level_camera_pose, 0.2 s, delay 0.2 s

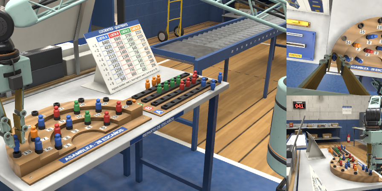R -381 532 947, 0 100 0, 64 0 77, 20. Base. Camera 1487, 0 39 92, 100 0 0
R405633487500600500564500577020 B500500500

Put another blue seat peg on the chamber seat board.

R405635487500600500564500576011
